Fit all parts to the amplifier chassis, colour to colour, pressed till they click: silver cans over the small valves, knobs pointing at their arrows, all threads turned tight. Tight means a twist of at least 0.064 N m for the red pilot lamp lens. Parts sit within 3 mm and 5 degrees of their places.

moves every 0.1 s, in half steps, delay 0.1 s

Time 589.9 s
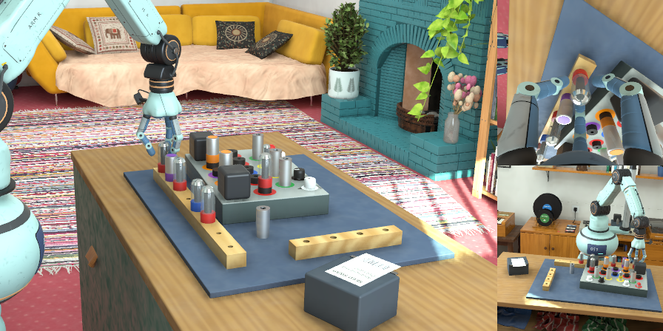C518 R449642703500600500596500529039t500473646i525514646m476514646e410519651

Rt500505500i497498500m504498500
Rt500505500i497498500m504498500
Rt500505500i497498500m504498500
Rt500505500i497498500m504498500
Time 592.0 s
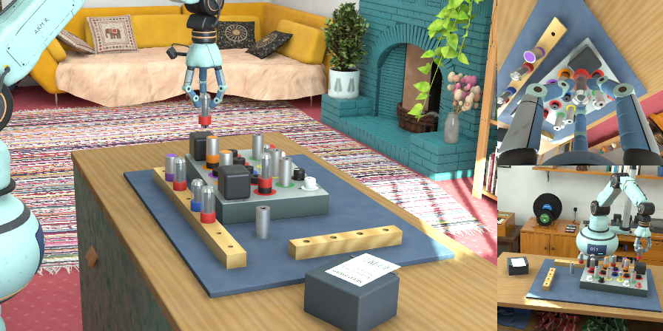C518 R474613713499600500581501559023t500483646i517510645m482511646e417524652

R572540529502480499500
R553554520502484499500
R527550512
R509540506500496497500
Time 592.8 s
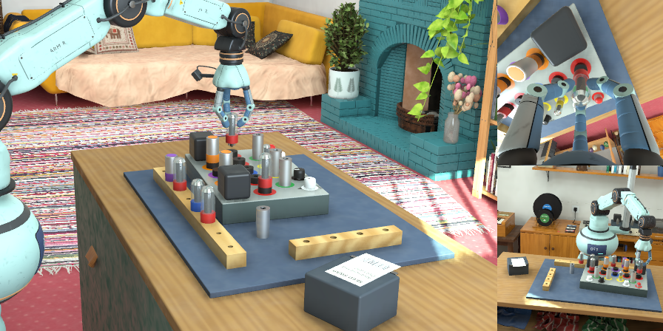C518 R490628720500600499569500573023t500483646i517510645m482511646e430546661

R500500500
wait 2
R500502500
R498506501
R497510500497500500500
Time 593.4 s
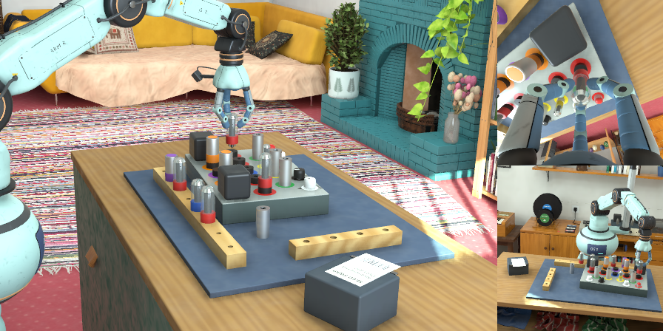C518 R490628720500600500569500573023t500482646i517510645m482511646e430546661

R497510500
R498510501
R500510500
R500510500
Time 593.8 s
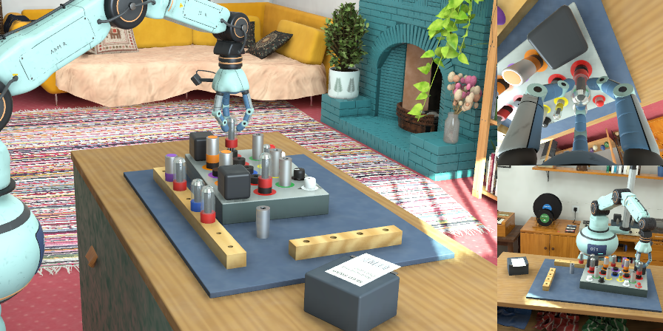C518 R490631720500600498569501573023t500482646i517510645m482511646e430547661

R500510500
R500510500
R500510500i475488485
R500510500
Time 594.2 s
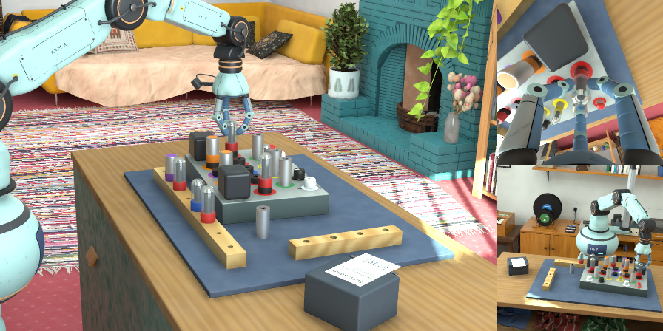C518 R490633720500600498569501573023t500482646i517510645m482511646e430548661

R500512500t500523487i473487483m529482480
R500516500t500526485i470485480m532480476
R500520500t500528482i467483476m535478472
R501524502t500529482i466482475m537478471
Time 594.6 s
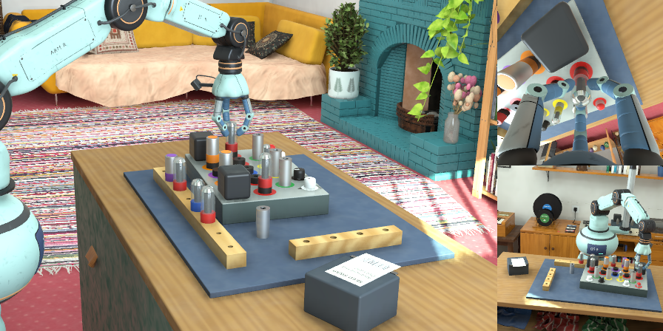C518 R490634720501600499569500573023t500483645i517510645m482511646e430548662

R501528502i467480474m536478472
R501502502
hold
R501502502500500500500
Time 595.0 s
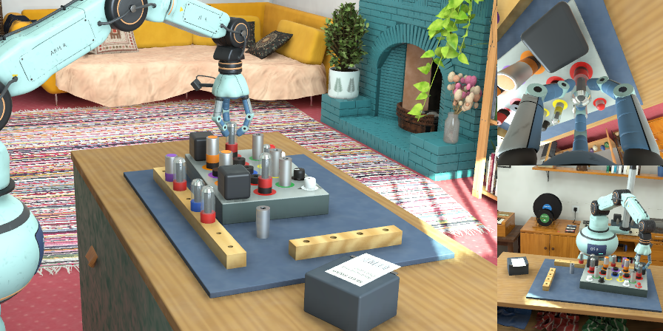C518 R490634720500600498569501573022t500483645i517510645m482511646e430548662

hold
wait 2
R500498500
R500494500
Rt500527483i469482477m534480474
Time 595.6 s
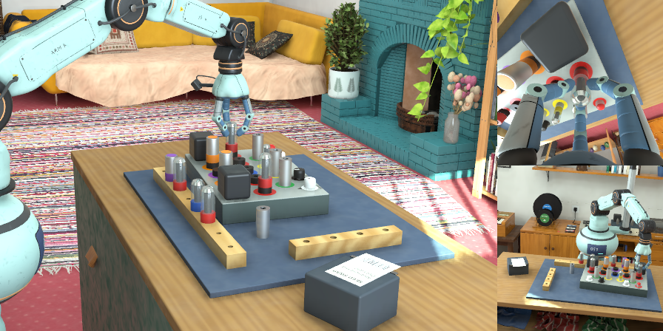C518 R490634720501600498569501573023t500483645i517510645m482511646e430548662

Rt500528483i469482476m535479473
Rt500529481i467481474m536478471
hold
R500500500
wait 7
Rt500528483i468482476m535479474
R500498500t500514493i483490491m519489490
R500496500t500499500i500500501m500500501
R500494500t500498500i502501500m498501500
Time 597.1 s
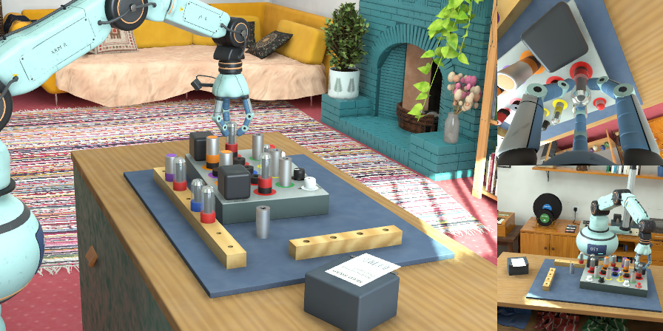C518 R490634720501600498569501573024t500482646i517510645m482512646e430548662

Rt500496500i503502500m497502500
Rt500489500i509505500m492505499
Rt500488500i510505500m492504499
Rt500492500i506503500m495502500
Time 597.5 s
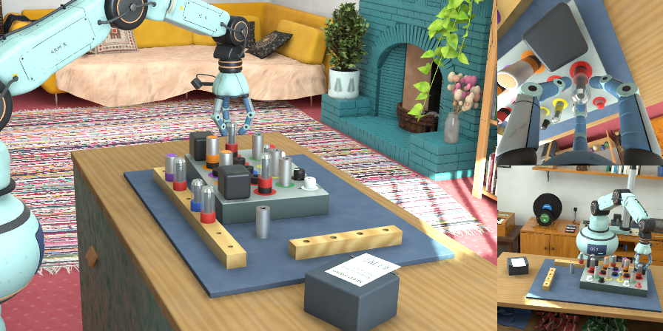C518 R490633720501600499569501573039t500473646i523514646m476515646e430548661

hold
hold
hold
R500488500
R500466500i500500501
